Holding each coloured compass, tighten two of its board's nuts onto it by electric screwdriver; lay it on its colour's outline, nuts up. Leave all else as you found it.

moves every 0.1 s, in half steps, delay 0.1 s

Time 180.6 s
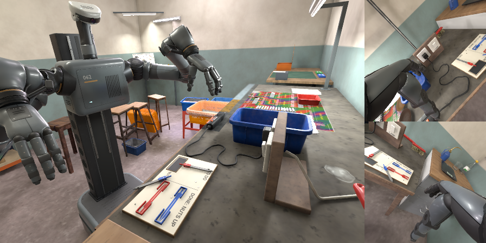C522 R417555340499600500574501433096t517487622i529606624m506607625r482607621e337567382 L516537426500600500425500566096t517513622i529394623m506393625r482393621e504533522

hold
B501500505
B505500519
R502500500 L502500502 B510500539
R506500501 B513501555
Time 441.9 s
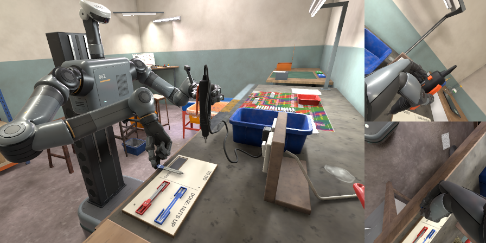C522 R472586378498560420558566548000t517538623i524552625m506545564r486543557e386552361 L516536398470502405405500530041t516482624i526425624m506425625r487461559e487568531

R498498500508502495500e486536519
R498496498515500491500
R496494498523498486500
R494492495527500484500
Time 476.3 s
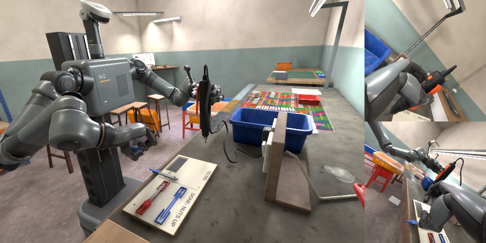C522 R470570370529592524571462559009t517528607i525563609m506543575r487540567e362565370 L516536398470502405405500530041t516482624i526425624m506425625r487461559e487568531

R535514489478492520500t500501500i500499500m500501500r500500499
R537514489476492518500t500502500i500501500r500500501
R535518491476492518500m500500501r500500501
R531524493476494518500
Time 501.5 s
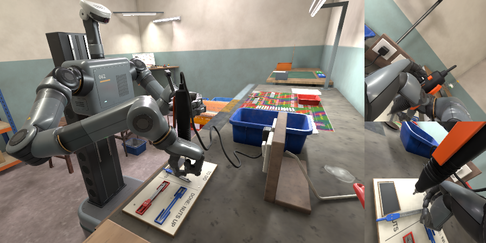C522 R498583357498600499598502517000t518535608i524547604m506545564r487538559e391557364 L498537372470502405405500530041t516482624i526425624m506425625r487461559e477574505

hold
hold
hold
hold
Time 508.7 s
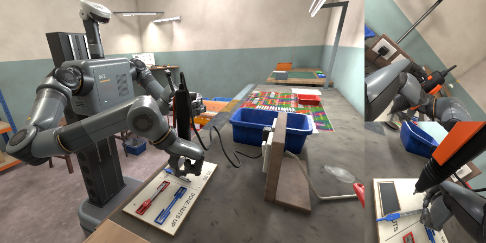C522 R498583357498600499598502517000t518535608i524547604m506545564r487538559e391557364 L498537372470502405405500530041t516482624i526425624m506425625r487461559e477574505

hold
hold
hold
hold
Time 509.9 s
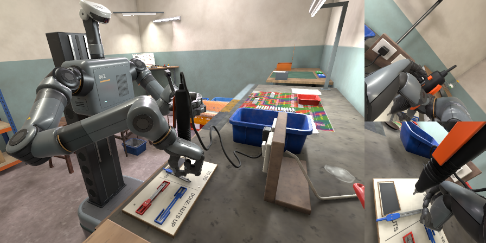C522 R498583357498600499598502517000t518535608i524547604m506545564r487538559e391557364 L498537372470502405405500530041t516482624i526425624m506425625r487461559e477574505

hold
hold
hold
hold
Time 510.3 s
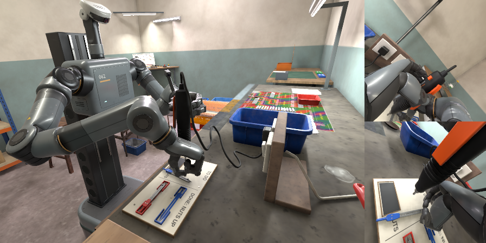C522 R498583357498600499598502517000t518535608i524547604m506545564r487538559e391557364 L498537372470502405405500530041t516482624i526425624m506425625r487461559e477574505

R498480502500494500500t500499500i501512505m500499508r500501506 L491496529
R496462504500488500500t500493500i502518504 L485494557
R493468509500480500500i501515503 L482492569
R489488513500472500500m500500505r500502503 L482492567
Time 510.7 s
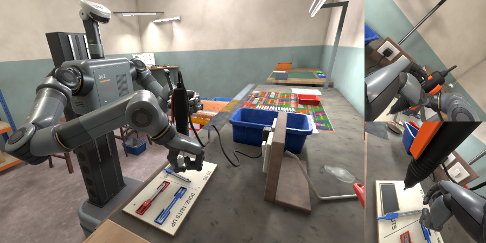C522 R498578358498600499597502526007t518530608i525562608m506544571r487538565e392555363 L496536382470502405405500530041t516482624i526425624m506425625r487461559e477577513

R489498509500468500500 L486494551e504506547
R489500507500466500500 L489496535e505500535
R489498509500466500500 L494496518
R489500511500468500500
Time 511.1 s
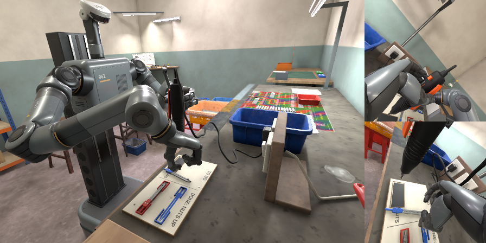C522 R495578360499600498587502549009t517528608i526564609m506544575r487540567e393554363 L494536390470503405405500530041t516482624i526425624m506425625r487461559e478578521

R491506509500472500500 L498496502
R493514507500478500500
R495520506500486502500
R498524504
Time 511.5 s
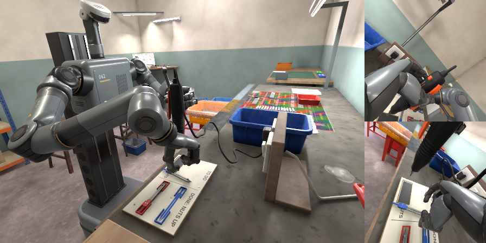C522 R494581361498600498578502563009t517528608i526564609m506544575r487540567e394554363 L494536390470502405405500530041t516482624i526425624m506425625r487461559e478578521

R498516502500498500500
hold
hold
hold
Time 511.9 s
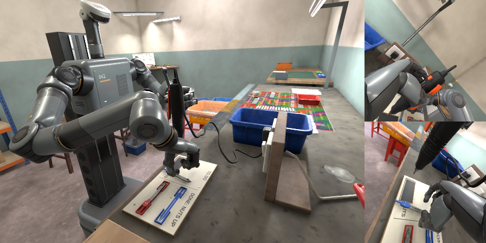C522 R494583361498600498577502564009t517528608i526564609m506544575r487540567e394555363 L494536390470502405405500530041t516482624i526425624m506425625r487461559e478578521

R500498500
hold
hold
hold
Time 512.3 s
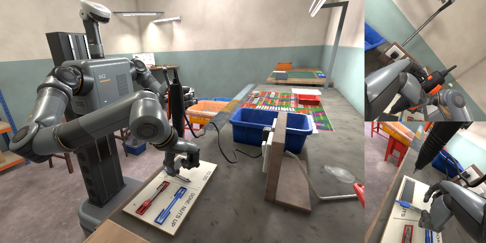C522 R494583361498600498577502563009t517528608i526564609m506544575r487540567e394555363 L494536390470502405405500530041t516482624i526425624m506425625r487461559e478578521

hold
hold
hold
hold
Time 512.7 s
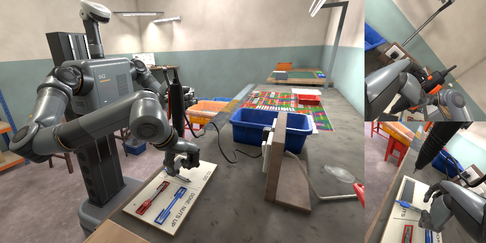C522 R494583361498600498577502563009t517528608i526564609m506544575r487540567e394555363 L494536390470502405405500530041t516482624i526425624m506425625r487461559e478578521

hold
hold
hold
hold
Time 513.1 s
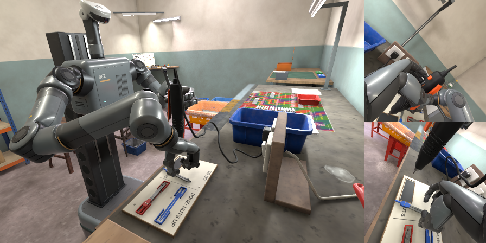C522 R494583361498600498577502563009t517528608i526564609m506544575r487540567e394555363 L494536390470502405405500530041t516482624i526425624m506425625r487461559e478578521

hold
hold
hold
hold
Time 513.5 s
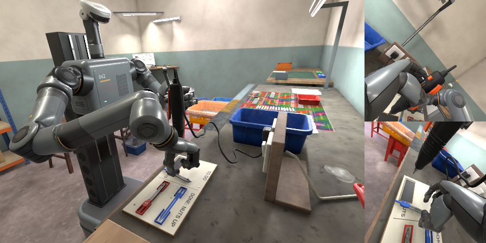C522 R494583361498600498577502563009t517528608i526564609m506544575r487540567e394555363 L494536390470502405405500530041t516482624i526425624m506425625r487461559e478578521

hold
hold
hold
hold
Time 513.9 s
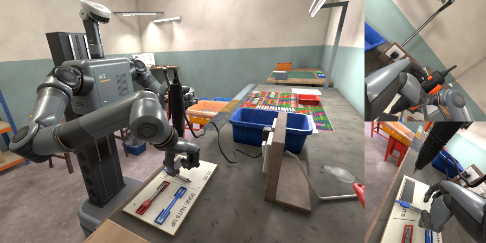C522 R494583361498600498577502563009t517528608i526564609m506544575r487540567e394555363 L494536390470502405405500530041t516482624i526425624m506425625r487461559e478578521

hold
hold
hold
R498502500
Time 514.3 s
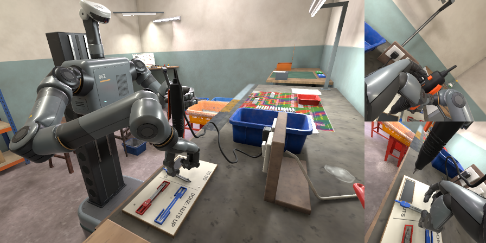C522 R494583361498600498577502563009t517528608i526564609m506544575r487540567e394555363 L494536390470502405405500530041t516482624i526425624m506425625r487461559e478578521

R498508500
R498510500498502500500
R498510502
R498510500
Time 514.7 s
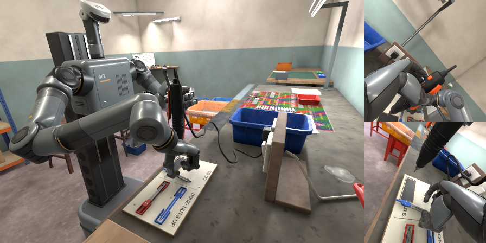C522 R494585361498600498578503563009t517528608i526564609m506544575r487540567e393555364 L494536390470502405405500530041t516482624i526425624m506425625r487461559e478578521

R498512500
R498510500
R498506502
R500504502
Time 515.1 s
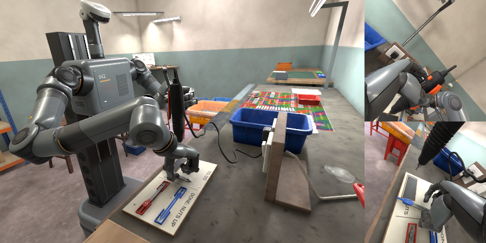C522 R493587361498600498578503563009t517528608i526564609m506544575r487540567e393556364 L494536390470502405405500530041t516482624i526425624m506425625r487461559e478578521

R500504500
R500504500
hold
R498502502
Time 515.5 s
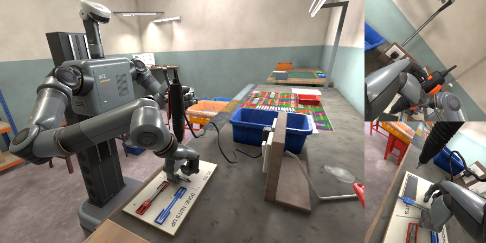C522 R493588361498600498578503563009t517528608i526564609m506544575r487540567e393556364 L494536390470502405405500530041t516482624i526425624m506425625r487461559e478578521

R498504502
R500504500
R500504500
hold
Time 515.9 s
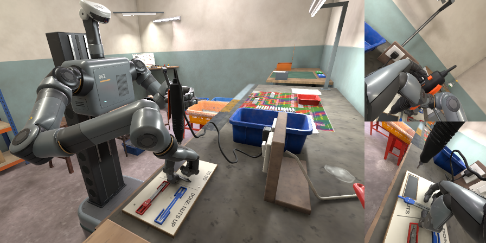C522 R493589361498600497578503563009t518528608i526564609m506544575r487540567e393557364 L494536390470502405405500530041t516482624i526425624m506425625r487461559e478578521

R500498500
Rt499500500
R500500502
hold
